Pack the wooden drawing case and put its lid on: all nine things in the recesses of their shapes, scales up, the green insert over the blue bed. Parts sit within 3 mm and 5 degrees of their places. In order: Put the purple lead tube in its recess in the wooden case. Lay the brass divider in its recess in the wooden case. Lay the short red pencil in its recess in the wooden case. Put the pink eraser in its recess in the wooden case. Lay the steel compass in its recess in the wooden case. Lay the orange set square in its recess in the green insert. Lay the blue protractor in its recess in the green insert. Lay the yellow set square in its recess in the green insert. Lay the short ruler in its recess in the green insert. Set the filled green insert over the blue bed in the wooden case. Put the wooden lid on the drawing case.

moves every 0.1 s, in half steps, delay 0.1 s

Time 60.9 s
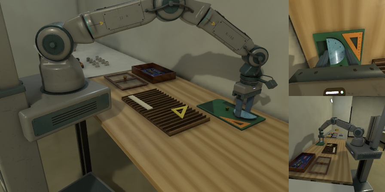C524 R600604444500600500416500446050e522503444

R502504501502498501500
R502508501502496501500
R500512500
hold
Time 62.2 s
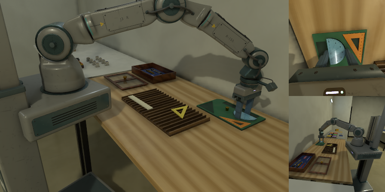C524 R600606444500600501416501445050e522505444

hold
R500500500498500499500
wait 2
R498498499
hold
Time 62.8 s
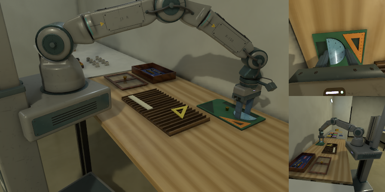C524 R600606444501600500416501445050e522504444

hold
hold
R500500500500500500523
hold
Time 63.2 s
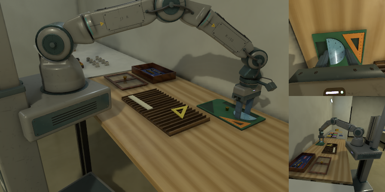C524 R600606444501600501416501445050e522504444

hold
hold
R500498500
R500492500
R499480502
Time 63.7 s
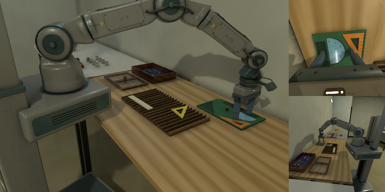C524 R600606444501600501416501445073e522504444

R485460502500508500500
R465442504500518500500
R425446506500534500500
R390462510500546500500
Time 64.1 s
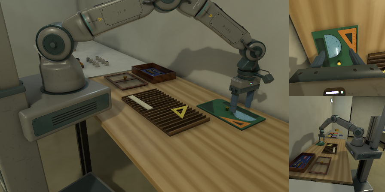C524 R597599444501600501413501450073e519496445

R370482511500554503500
R369492513500558503500
R369502513500562503500
R368502514500560500500
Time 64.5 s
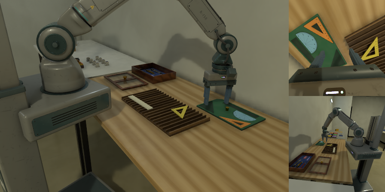C524 R570593447501600500401501489073e507475451

R366502513500556500500
R373504511500548503500
R397508508500534503500
R428510506500520503500
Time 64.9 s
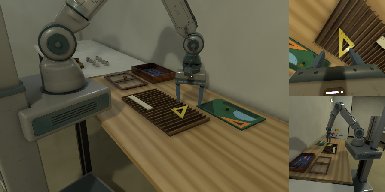C524 R544594449500600500404500526073e495463456

R463514502499510502500
R487514502
hold
hold
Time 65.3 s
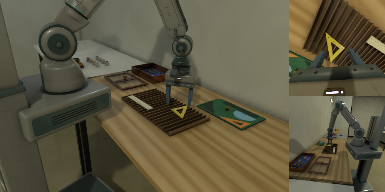C524 R537596450500600500406500533073e492461458

hold
hold
R501514498500500500497
R500524497
R501528498
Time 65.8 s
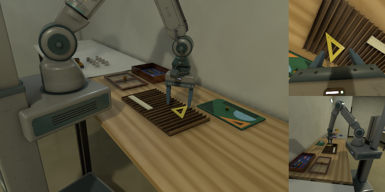C524 R537596450500600500406500533073e493462458

R502524501
R500520500
R500514500
R500506500
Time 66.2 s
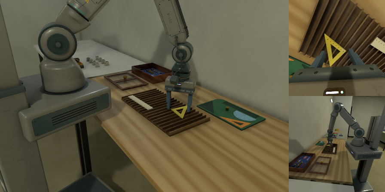C524 R537602449500600500406500533070e497465457

R500502500
hold
hold
R500500500500500500485
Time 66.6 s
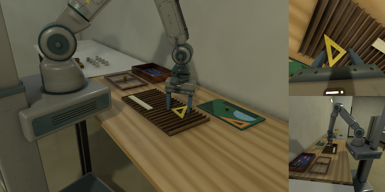C524 R537603449500600500406500533070e497466457

hold
hold
hold
R500498500
R500492500500500500496
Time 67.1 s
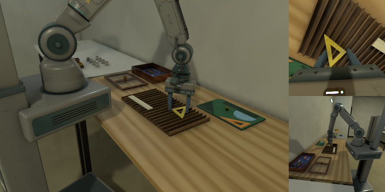C524 R537603449500600500406500533058e497466457

R503484503
R522472511500498500500e489488501
R546464524500494500500e492494509
R578470539500492500500
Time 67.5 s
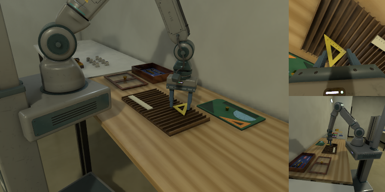C524 R540599451500600500405500532058e496464457

R603486553500488500500
R616502559500488500500
R611514555500488500500
R581528539500490500500
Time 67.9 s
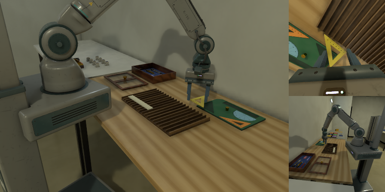C524 R560597462499600500403499524058e500471463

R547536522
R519530509
R507518504
R502510501
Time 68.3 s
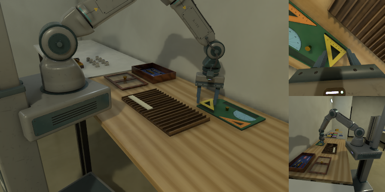C524 R569603466499600500402499521058e507482466

R500504500
hold
hold
R498504499500498497500
R498508499
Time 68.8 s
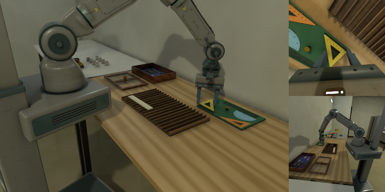C524 R569604466499600500402499521058e507482466

R498508499501500498500
R498506499
hold
R500502500
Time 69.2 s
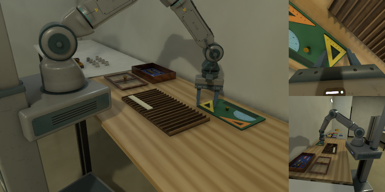C524 R569605466501600501402501521058e507483466

hold
hold
R500500500500500500510
R500500500500500500509
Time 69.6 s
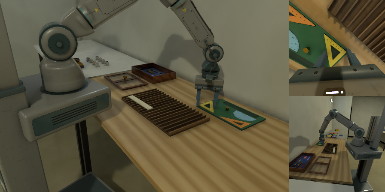C524 R569606466501600501402501521058e508483466

hold
hold
R500498500
R500492500
R497482500500498500500
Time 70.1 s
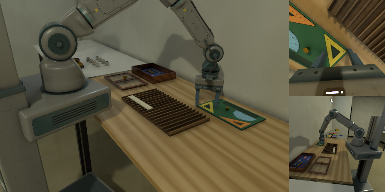C524 R569606466501600501402501521067e508483466

R487462499500494500500
R470446501500486500500
R434446503500476500500
R400460505500468500500
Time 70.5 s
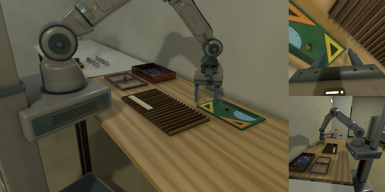C524 R567599466501600501401501516067e504477465

R378478505500460500500
R374492504499456502500
R373500506499452502500
R373502506499452502500
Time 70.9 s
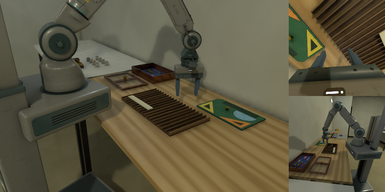C524 R544593467501600500401501490067e492463463

R373502506500454503500
R374502504500456503500
R377502504499460502500
R383502504500466500500
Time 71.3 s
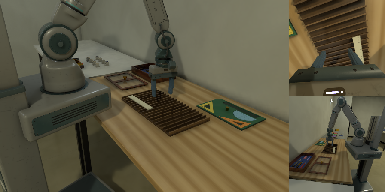C524 R518594468500600500409500458067e482454460

R408506505500476500500
R436510503500486503500
R469514502500494503500
R489514501
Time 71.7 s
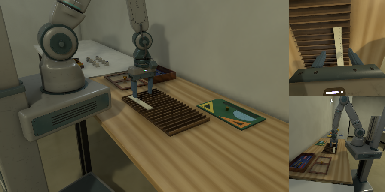C524 R499595468501600500419500442067e476451461

R500510500500500500500
hold
hold
hold
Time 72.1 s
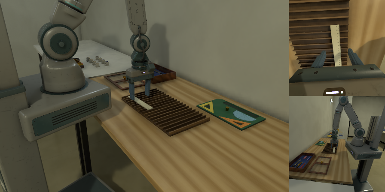C524 R498597468500600500419500441067e478452461

R501510498500500500470
R501522498500502500500
R501528498
R500524500
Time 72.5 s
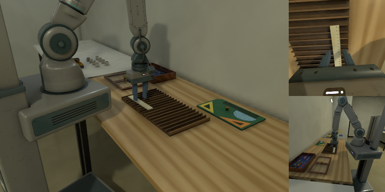C524 R498599468500600500419500442037e480453462

R500518500
R500514500
hold
hold
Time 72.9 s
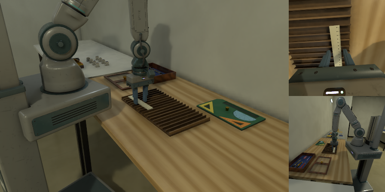C524 R498603468500600500419500442037e485457463

hold
R500500500500500500485
hold
hold
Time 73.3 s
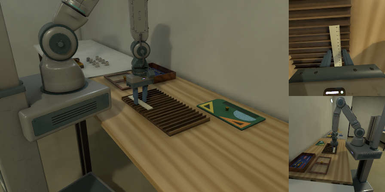C524 R498603468500600500419500442033e485457463

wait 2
R500494500
R500486500
R518474497
R544466496
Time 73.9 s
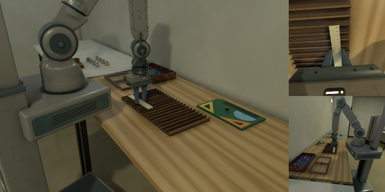C524 R498602468500600500419500442026e484456462

R582470492
R613482490e525510477
R632494488500502500500
R637498487
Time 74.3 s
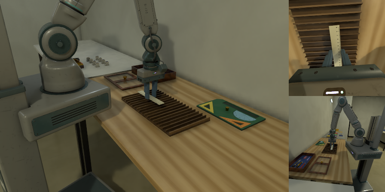C524 R512596467500600500419500442026e483454459

R637498487498502499500
R637498487498502499500
R637500487
R637500487501502498500
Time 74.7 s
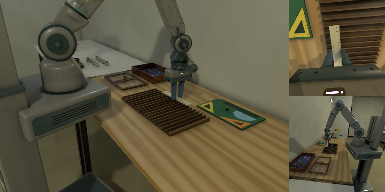C524 R540596464500600500418499443026e494462457

R637500487501502498500
R637498487
R635500488498502499500
R635498488
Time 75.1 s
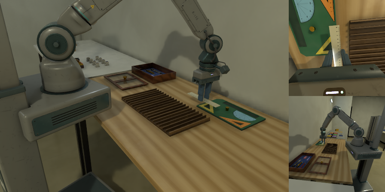C524 R568596462499600500417500444026e506475455

R631504490
R625510487501502498500
R601522490
R568532495
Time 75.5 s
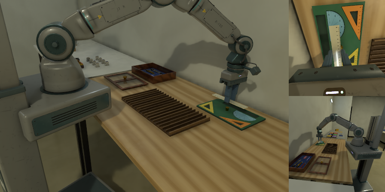C524 R594597459499600500416499445026e518496452

R535534499500500497500
R516524500
R506514500
hold
